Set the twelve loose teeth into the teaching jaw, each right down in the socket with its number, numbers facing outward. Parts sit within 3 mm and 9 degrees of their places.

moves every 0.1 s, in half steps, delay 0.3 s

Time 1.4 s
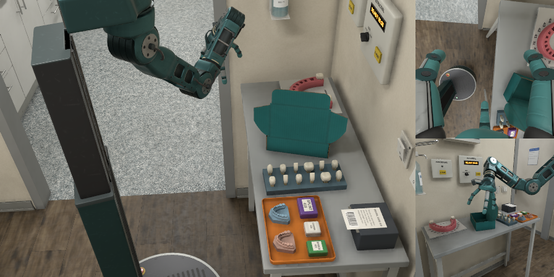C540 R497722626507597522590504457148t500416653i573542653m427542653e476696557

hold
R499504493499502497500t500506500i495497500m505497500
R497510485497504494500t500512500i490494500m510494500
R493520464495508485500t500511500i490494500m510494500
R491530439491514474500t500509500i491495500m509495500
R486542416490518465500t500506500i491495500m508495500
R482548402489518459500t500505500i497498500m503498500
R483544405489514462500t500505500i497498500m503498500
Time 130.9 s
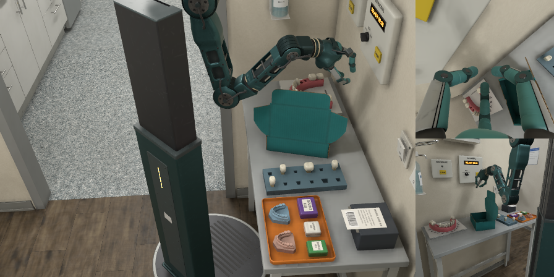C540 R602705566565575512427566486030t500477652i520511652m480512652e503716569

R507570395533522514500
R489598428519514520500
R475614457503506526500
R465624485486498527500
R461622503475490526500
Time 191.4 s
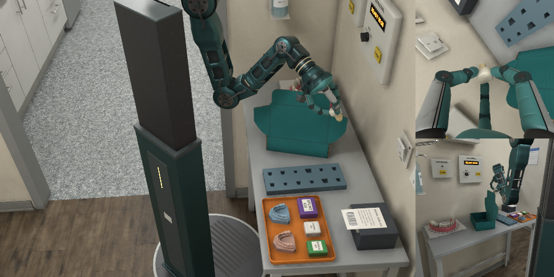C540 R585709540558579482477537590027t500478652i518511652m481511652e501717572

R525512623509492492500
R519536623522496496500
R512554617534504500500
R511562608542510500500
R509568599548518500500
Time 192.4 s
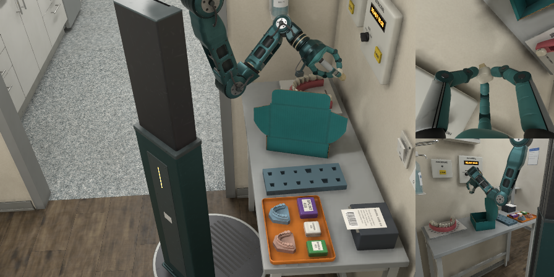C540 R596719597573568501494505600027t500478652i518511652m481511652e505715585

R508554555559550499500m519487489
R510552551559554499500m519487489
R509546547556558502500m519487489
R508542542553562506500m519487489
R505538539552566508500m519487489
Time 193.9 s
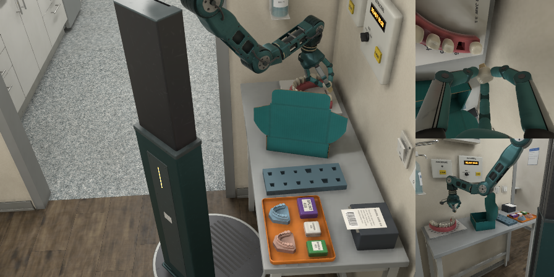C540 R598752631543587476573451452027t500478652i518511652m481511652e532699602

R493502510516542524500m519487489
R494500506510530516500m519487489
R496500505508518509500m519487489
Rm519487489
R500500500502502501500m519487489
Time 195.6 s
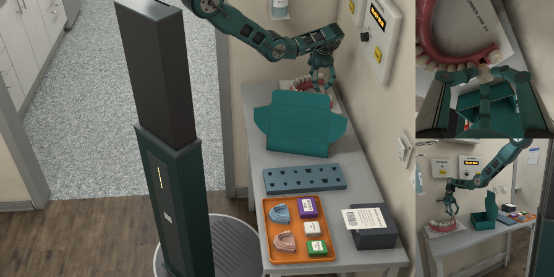C540 R594760635503598481543482411027t500478652i518511652m481511652e541691601

R500514500m519486489
R500516500m519486489
R500516500m519486489
R500514500m519486489
R498512499m519486489
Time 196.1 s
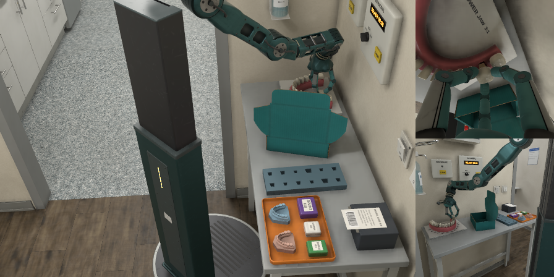C540 R595764635503598481543482411027t500478652i518511652m481511652e542690602

R498510499m519486489
Rm519486489
Rm519486489
Rm519486489
Rt500518491i478488488m523484486
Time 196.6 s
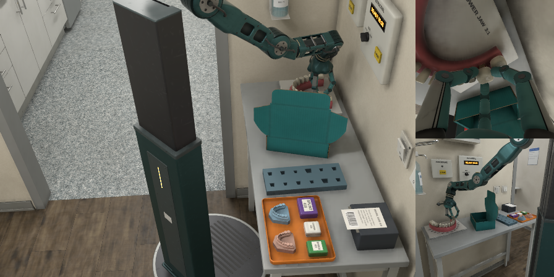C540 R595766635504598482543482411027t500478652i518511652m481511652e543689602

R498504499t500525487i471483481m530480478
R498500499t500519490i477487486m524484484
Rt500507497i492495496m509494496
Rt500499500i501500500m499500500
Rt500498500i501501500m499501500
Rt500498500i501501500m498501500
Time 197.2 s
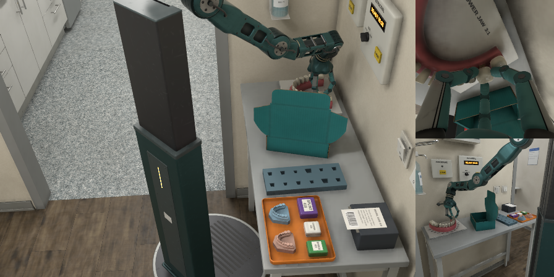C540 R595766635504598482543482411026t500478651i518511652m481511652e543690602

Rt500498500i501501500
R500498500
R500490500
R500480500t500501500
R500476500t500501500i501501500m498501500
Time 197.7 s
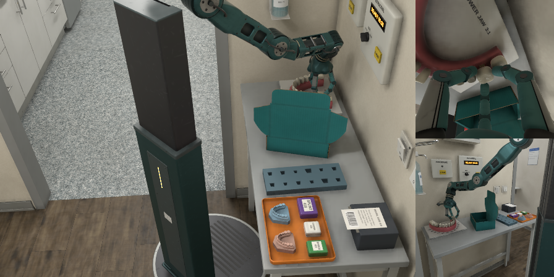C540 R594766635503598481543482411033t500475652i521512652m479512652e543690602

R500476500t500499500
R500486500504500501500
R502496499508500500500t500498501i501501500
R502500499508500502500
R500500500504500501500
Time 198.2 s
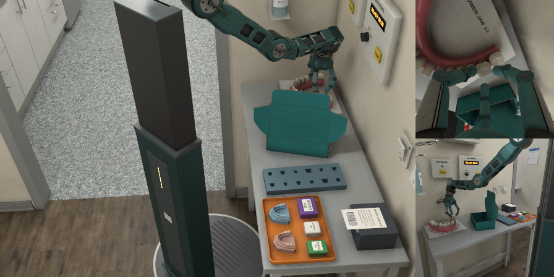C540 R594761635503598483543483411035t500474652i522513652m477513652e541691601

R500500500
Rt500503500i498499500m502499500
Rt500506500i496498500m504498500
Rm504498500
Rt500506500i496498500m504497500
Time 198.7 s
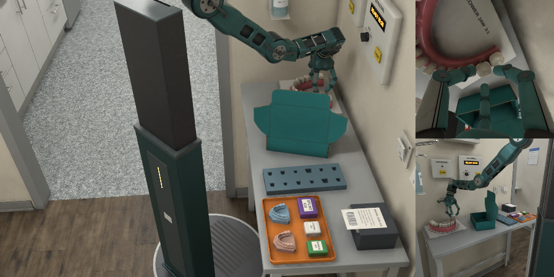C540 R595761635503599486543486411036t500474653i523513652m477513652e541692600

Rt500506500i496498500m504497500
Rt500506500i496498500m504497500
Rt500506500i496498500m505497500
Rt500506500i496498500m505497500
Rt500506500i496498500m505497500
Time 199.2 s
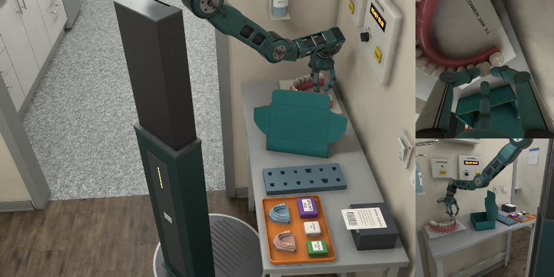C540 R595761635503599486543486411020t500483653i517510652m483510653e541692600

Rt500506500i496498500m505497500
Rt500506500i496498500m505497500
Rt500505500i496497500m505497500
Ri496497500m505497500
R500506500t500502499i495497500m505497499
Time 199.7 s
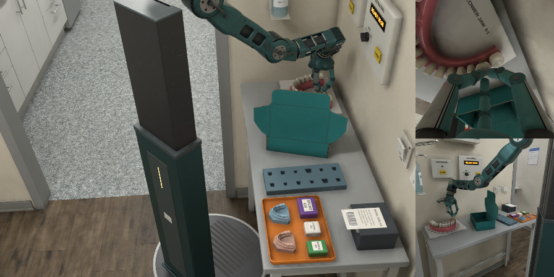C540 R595761635503599486543486411005t500493653i512507653m490506653e541692600

R500512500i495497500
R500516500t500503498i497498498m505497497
R498520499t500512494i487492491m516491490
R499524498t500521487i475486480m527484479
R499524498t500528480i468482471m535480468
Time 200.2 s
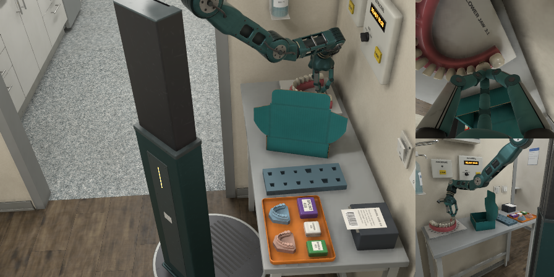C540 R595762635503599486543486411000t500494653i508505654m492504654e542691600

R499524498
R499522498
R499518498m533481469
hold
hold
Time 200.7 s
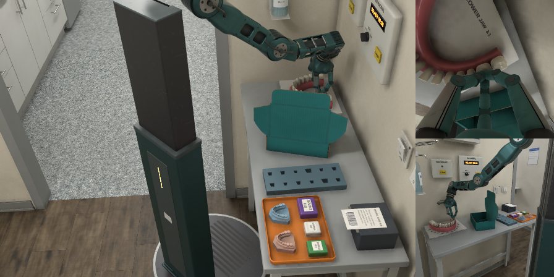C540 R595765636503599486543486411000t500495652i506504652m494503653e543690601

R499510498
R499498496
R499482498
R498466499t500526481i470483473m533481470
R493458504501496498500t500514489i481489484m521488482
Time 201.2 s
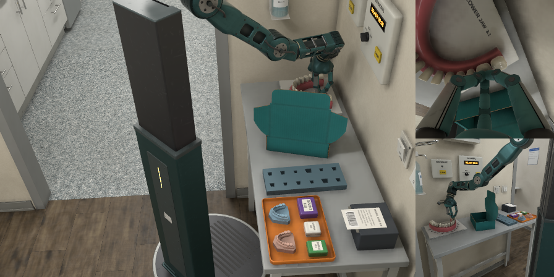C540 R595765635503599486543486411000t500495652i506504652m494503653e542691600

R483460509501492496500t500489499i505503497m496502496
R469466520504486493500t500478501i522513501m477513500
R458470529505480489500t500474501i524514502m476514501
R443474537509472484500t500480501
R432472544513468477500
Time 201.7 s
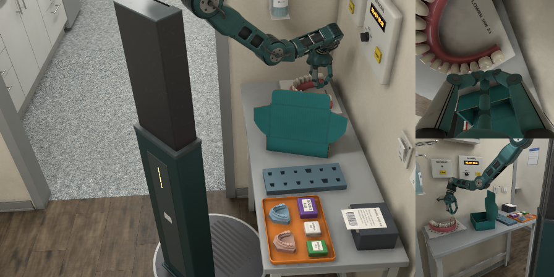C540 R591755637507599488547486413010t500485651i511507650m489506650e537696600

R423470546518464470500t500496500
R422468543519462466500
R425470540521464465500
R432472538521466467500
R444474531519472472500
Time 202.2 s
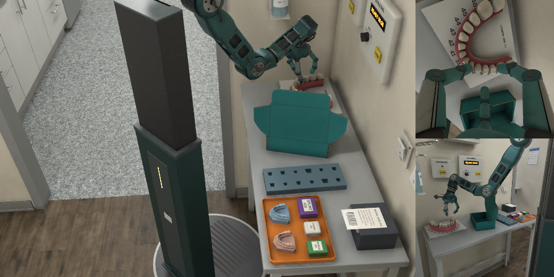C540 R574748649530595506568483428053t500465652i531518652m470517652e517709596

R458478523515478477500
R470486516511484485500
R483492509505490491500
R493496504503496497500
R498500501
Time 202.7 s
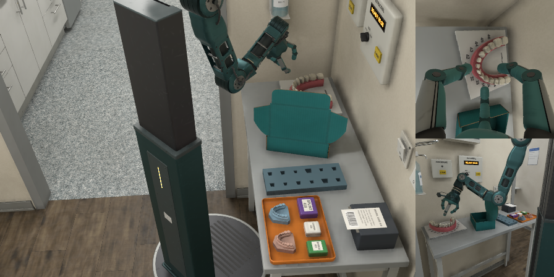C540 R561741657548583528578475443054t500465652i531518652m470517652e502715589

R500502500500500500500
hold
hold
hold
hold
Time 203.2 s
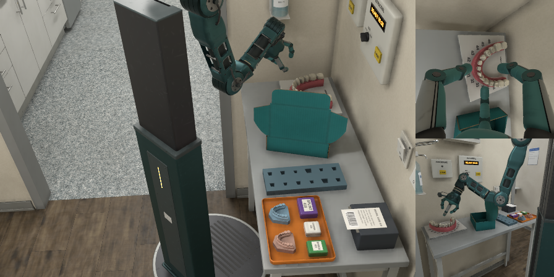C540 R560741657549582530579474444054t500465652i531518652m470517652e501715589

hold
hold
hold
hold
hold
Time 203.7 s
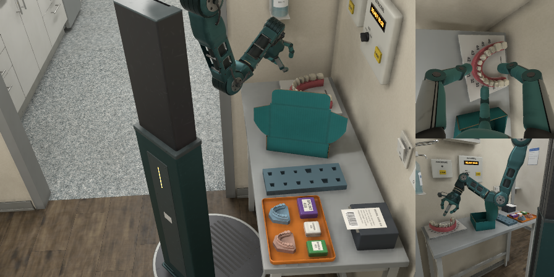C540 R560741657549582530579474444054t500465652i531518652m470517652e502715589

done
